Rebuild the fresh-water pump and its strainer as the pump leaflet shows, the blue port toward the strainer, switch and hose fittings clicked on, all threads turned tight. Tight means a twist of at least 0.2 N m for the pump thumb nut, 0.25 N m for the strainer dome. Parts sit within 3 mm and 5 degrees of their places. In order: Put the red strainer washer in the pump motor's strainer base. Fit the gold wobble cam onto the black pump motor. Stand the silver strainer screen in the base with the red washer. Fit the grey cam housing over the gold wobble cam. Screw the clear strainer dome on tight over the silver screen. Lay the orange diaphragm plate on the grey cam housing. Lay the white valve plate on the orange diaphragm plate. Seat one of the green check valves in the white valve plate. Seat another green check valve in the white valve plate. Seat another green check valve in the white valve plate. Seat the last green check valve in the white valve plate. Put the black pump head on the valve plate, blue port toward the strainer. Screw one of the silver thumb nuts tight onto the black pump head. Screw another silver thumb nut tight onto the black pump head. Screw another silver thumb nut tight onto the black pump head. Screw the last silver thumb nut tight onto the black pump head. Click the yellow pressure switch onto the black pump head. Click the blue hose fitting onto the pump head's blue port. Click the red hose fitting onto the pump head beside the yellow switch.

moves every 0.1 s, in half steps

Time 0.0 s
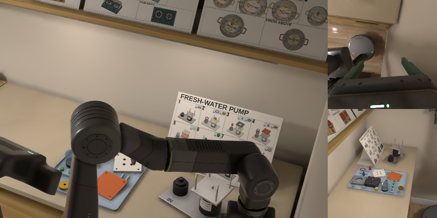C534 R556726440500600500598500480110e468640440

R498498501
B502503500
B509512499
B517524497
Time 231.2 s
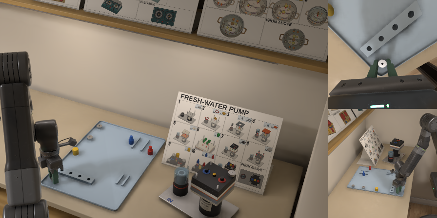C534 R404801575500600500555500417024e396659536

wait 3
R505482497
R514464493502498501500
R538452487502484501500
R565448480500466500500
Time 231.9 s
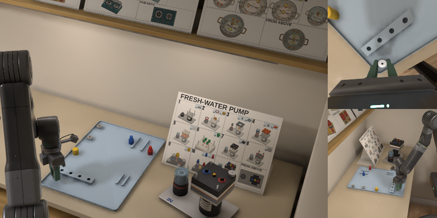C534 R408795574500600501560500420024e400655530

R589452476498456499500
R600458473500450500500
R605462472500448500500
R605464472501448498500
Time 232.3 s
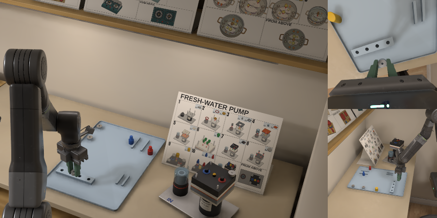C534 R428786569499600500584501446024e412649522

R605464472499448498500
R603464471499448498500
R605462472501448498500
R605462472501448498500
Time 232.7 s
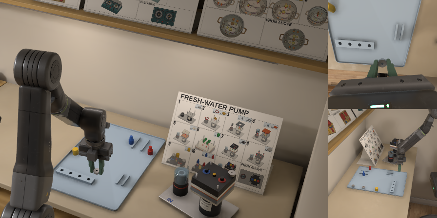C534 R450778563499600500598501481024e422646514

R604464474501448498500
R604464474499448498500
R605464472499448498500
R605464472501448498500
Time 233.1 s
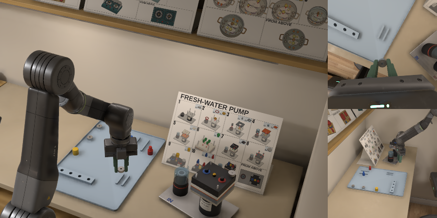C534 R472770557499600500598501520024e430645509

R604464474501448498500
R604462474499450498500
R604462474499450498500
R603464471500448500500
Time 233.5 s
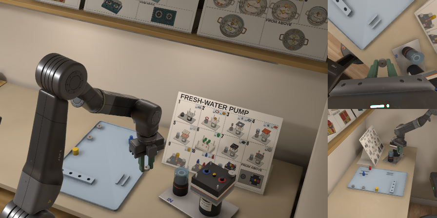C534 R495762552500600500584500555024e439646506

R603464471500448500500
R602464473501448498500
R600464474499448498500
R596466473499450498500
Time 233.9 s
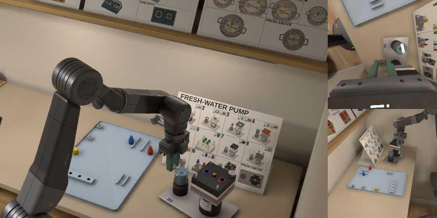C534 R517755546499600500557500582024e449649506

R592472474501452498500
R583484476500456500500
R556502484500472500500
R525518492501488498500
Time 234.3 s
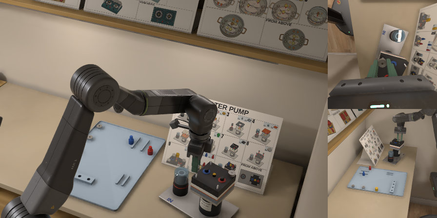C534 R535752541499600500530500595024e459654506

R505514497
hold
hold
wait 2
R494498498
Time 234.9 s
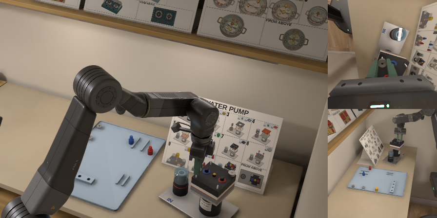C534 R536754541500600500528500596024e460655507

R492498500
hold
hold
hold
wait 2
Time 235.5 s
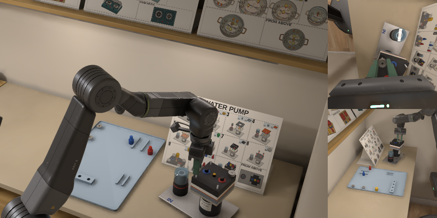C534 R535754541500600500528500596024e459654507

hold
R499500498
R499504498
R498508499
R498510499
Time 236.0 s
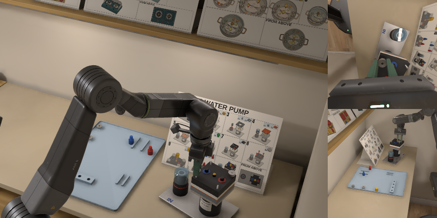C534 R535756541500600500528500596024e460655507

R498510499
R497510497
R497510497
R498508499
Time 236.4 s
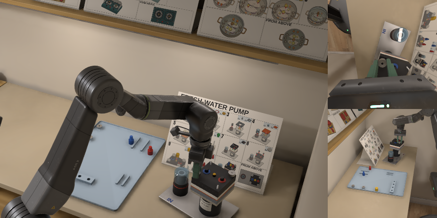C534 R535758541500600500528500596024e461655507

R498506499
hold
R499500498500500500500
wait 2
R498500499500546500500
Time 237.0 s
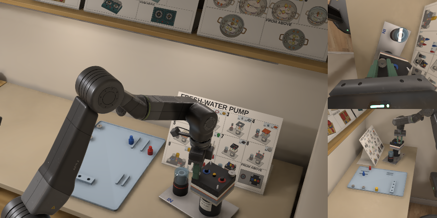C534 R535759541500600500528500596024e461656508

R498500499500592500500
R498500499500610500500
R498500499500612500500
R498500499500612500500
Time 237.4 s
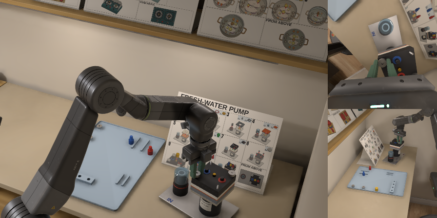C534 R535759542500600500585500552024e461656508

R499500498500612500500
R499500498500612500500
R499500498500612500500
R499500498500612500500
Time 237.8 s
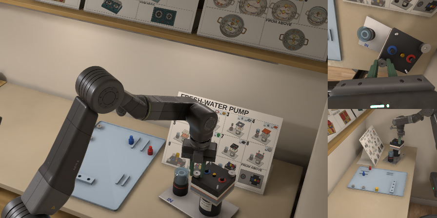C534 R535759542500600500596500473024e461656508

R498500499500612500500
R499500498500612500500
R499500498500612500500
R499500498500612500500
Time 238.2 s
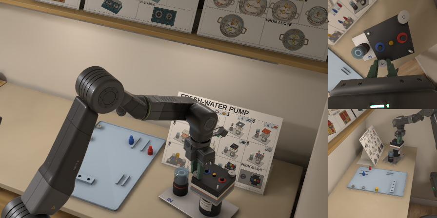C534 R535759541500600500545500411024e461656508

R499500498500612500500
R499500498500612500500
R499500498500612500500
R499500498500612500500
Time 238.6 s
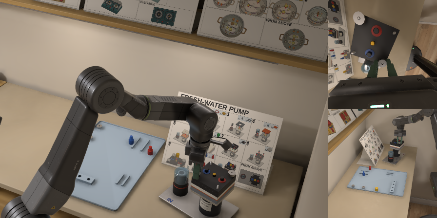C534 R535759541500600500466500406024e461656508

R499500498500612500500
R499500498500612500500
R499500498500614500500
R499500498500614500500
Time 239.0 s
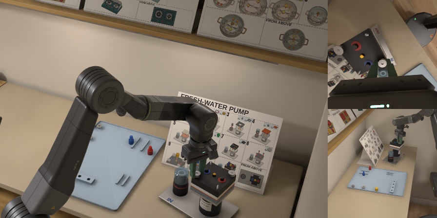C534 R535759541500600500408500462024e461656508

R499500498500612500500
R499500498500612500500
R499500498500604500510
R499500498500566500500
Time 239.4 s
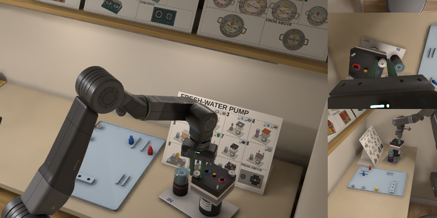C534 R535759541500600500408500540024e461656508

R499500498500526500500
hold
hold
hold
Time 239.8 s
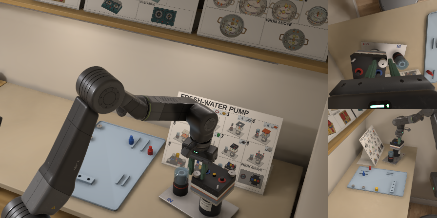C534 R536759541500600500414500550034e461656508

R496498499500492500500
R496498499500456500500
R496498499500418500500
R498498499500400500500
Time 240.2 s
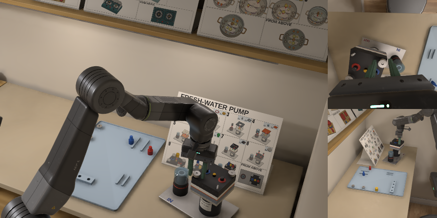C534 R535759541500600500402500521034e461656508

R498498499500398500500
R498498499500396500500
R497498497500396500500
R497498497500396500500
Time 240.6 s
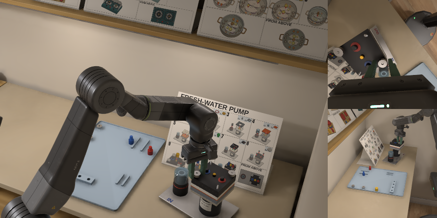C534 R535759541500600500415500447034e461656508

R498498499502396501500
R498498499502396501500
R499498498500396500500
R497498497500396500500
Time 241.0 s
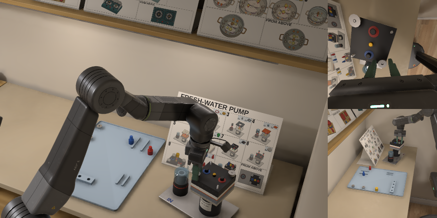C534 R535759541500600500477500403034e461656508

R496498499500398500500
R498498499500398500500
R498498499500396500500
R498498499500396500500
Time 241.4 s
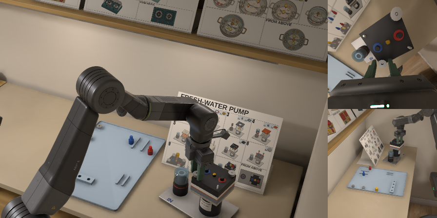C534 R535759541499600500551500414034e461656508

R497498497501396498500
R497498497501396498500
R496498499500396500500
R498498499500396500500
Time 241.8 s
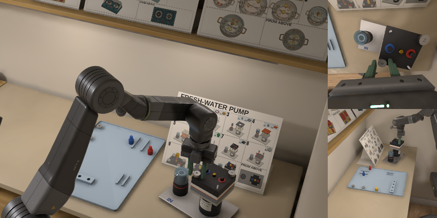C534 R535759541500600500597500474034e461656508

R498498499500396500500
R499498498500398500500
R497498497500398500500
R498498499500396500500
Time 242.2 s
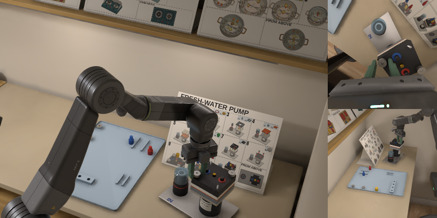C534 R535759541500600500587500548034e461656508

R498498499500396500500
R498500499500396500500
R497498497500404500466
R497498497500438500500
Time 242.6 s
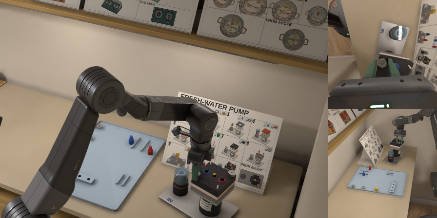C534 R535759541500600499530501595034e461656508

R498498499502474499500
R498498499
R499498498500500500500
hold
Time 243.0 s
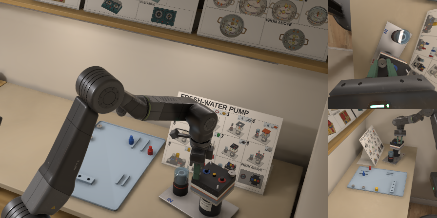C534 R535759541500600500519500598023e461656508

hold
hold
hold
R497498497500542500500
R497498497500586500500
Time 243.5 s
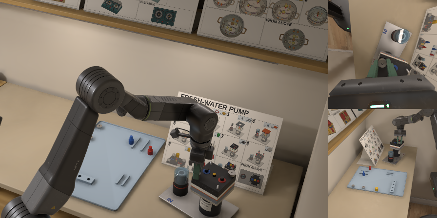C534 R535759541500600500531500595023e461656508

R499498498500604500500
R499498498500604500500
R499498498500604500500
R496498499498604499500
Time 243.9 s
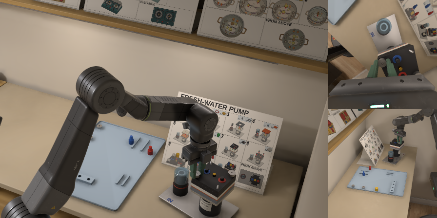C534 R535759541499600500588500547023e461656508

R498498499498604499500
R498498499500604500500
R498498499500604500500
R498498499500604500500
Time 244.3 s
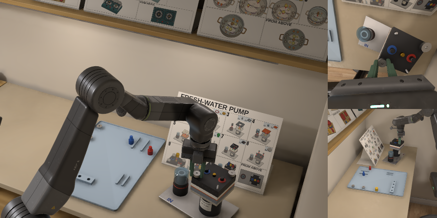C534 R535759541500600500596500472023e461656508

R498498499500604500500
R498498499500604500500
R498498499500604500500
R499500498500604500500
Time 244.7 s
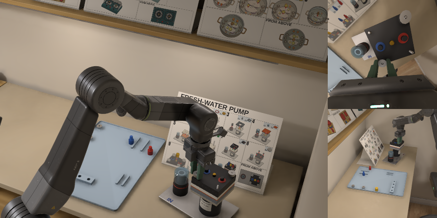C534 R535759541499600500549500413023e461656508

R499500498500604500500
R499500498500604500500
R499500498500604500500
R499500498500604500500
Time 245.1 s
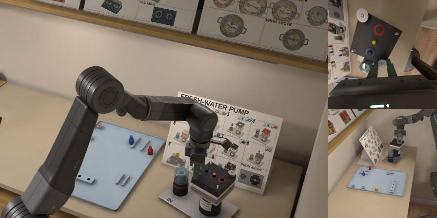C534 R535759542499600500474500404023e461656508

R499500498500606500500
R499500498498606499500
R499500498498604499500
R499500498500604500500
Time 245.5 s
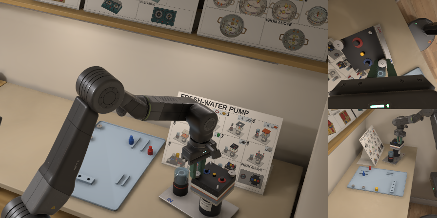C534 R535759542500600500413500450023e461656508

R499500496500604500500
R499500496498604499500
R499500496498604499500
R497500497500596500510
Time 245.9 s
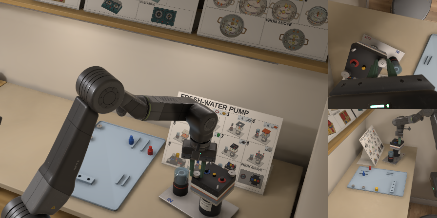C534 R535759542500600500403500525023e461656508

R497500497500562500500
hold
hold
hold
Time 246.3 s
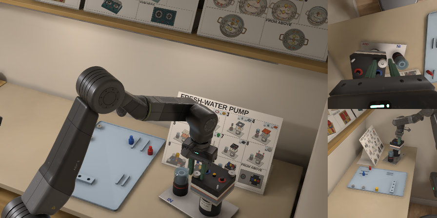C534 R535760541500600500414500550033e461656508

hold
R498498499500492500500
R499498498500454500500
R499498498500412500500
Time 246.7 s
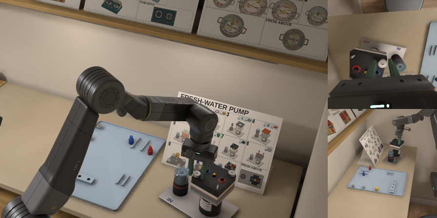C534 R535760541500600500404500529033e461656508

R496496499500392500500
R496498499500388500500
R498498499500388500500
R499498498500388500500
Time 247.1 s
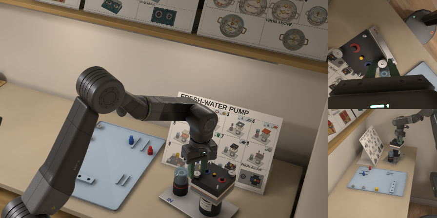C534 R535760541500600500414499449033e461656508

R498498499500388500500
R496498499502388501500
R498498499502388501500
R499498498500390500500
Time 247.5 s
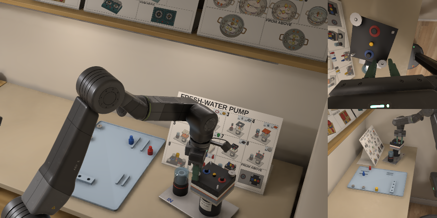C534 R535759541500600500480500402033e461656508

R499498498500390500500
R496498499500388500500
R496498499501388498500
R496498499501388498500
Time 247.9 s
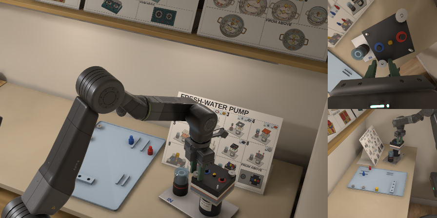C534 R535759541500600500559500419033e461656508

R499496498500388500500
R499498498500388500500
R499498498500388500500
R496498499500388500500
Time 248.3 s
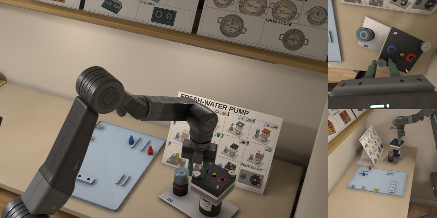C534 R535759541500600500599500490033e461656508

R496498499500388500500
R498498499500388500500
R498498499500388500500
R499498498500388500500
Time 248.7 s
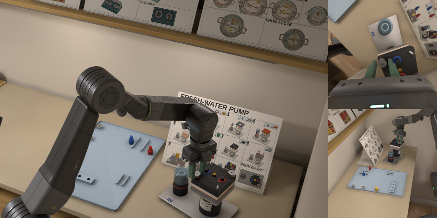C534 R535759541499600500574501567033e461656508

R497498497501388498500
R498498499501388498500
R498498499500388500500
R498498499500396500467
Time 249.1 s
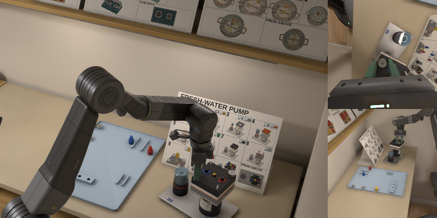C534 R535759541500600500501500600033e461656508

R497498497500434500500
R497498497500474500500
R496498499500494500500
R498498499
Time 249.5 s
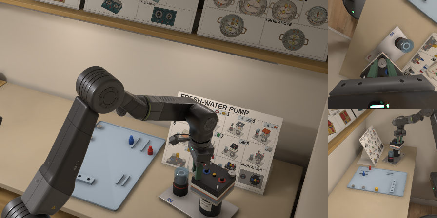C534 R535759541500600500480500598023e461656508

hold
R499498498500500500500
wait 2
R497498497500546500500
R497498497500592500500
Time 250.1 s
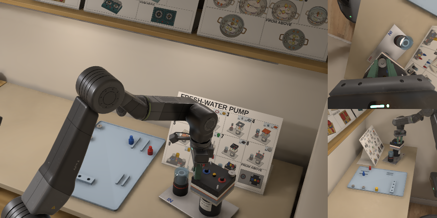C534 R535759541500600500503500600023e461656508

R497498497500610500500
R499498498500612500500
R499498498500614500500
R499498498500612500500
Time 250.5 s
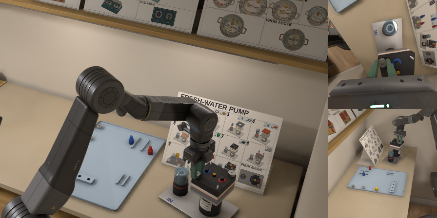C534 R535759541500600500576500565023e461656508

R499498498500612500500
R499498498500612500500
R499498498500612500500
R499498498500612500500
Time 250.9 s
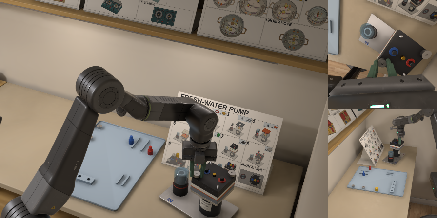C534 R535759541500600500599500487023e461656508

R499498498500612500500
R499498498500612500500
R499498498500614500500
R499498498500614500500
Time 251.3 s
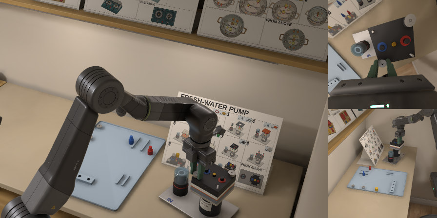C534 R535759541500600500557500418023e461656508

R499498498500612500500
R499498498500612500500
R499498498500612500500
R499498498500612500500
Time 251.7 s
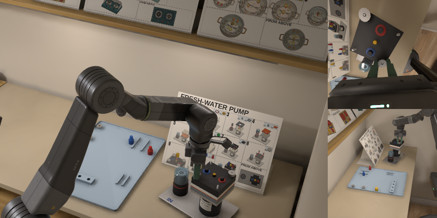C534 R535759541500600500477500403023e461656508

R499498498500612500500
R499498498500612500500
R499498498500612500500
R499498498500612500500
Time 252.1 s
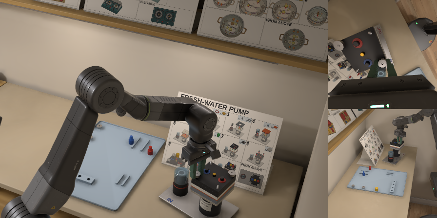C534 R535760542500600500412500452023e461656508

R499498498500612500500
R499498498500612500500
R499498498500612500500
R499498498500606500510
